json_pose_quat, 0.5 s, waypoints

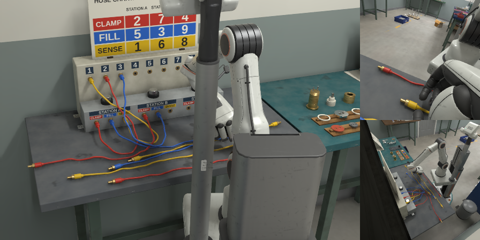R 430 -10 34, 11 -33 -94, -95 -33 0, 11, tips 24 44 154, 25 90 157, 9 62 105, -14 57 94, -30 55 85. Base. Camera -1028 272 926, 87 -5 -49, -5 -100 2
{"arm": {"position": [0.430, -0.010, 0.034], "rotation": [0.103, 0.802, -0.571, 0.142], "gripper": 0.011, "thumb": [0.024, 0.044, 0.154], "index": [0.025, 0.090, 0.157], "middle": [0.009, 0.062, 0.105], "ring": [-0.014, 0.057, 0.094], "little": [-0.030, 0.055, 0.085]}, "base": [0.000, 0.000, 0.000]}

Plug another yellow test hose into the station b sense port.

{"arm": {"position": [0.419, -0.024, 0.007], "rotation": [0.104, 0.799, -0.574, 0.142], "gripper": 0.005, "thumb": [0.024, 0.047, 0.154], "index": [0.025, 0.088, 0.156], "middle": [0.009, 0.062, 0.106], "ring": [-0.014, 0.057, 0.093], "little": [-0.029, 0.056, 0.084]}}
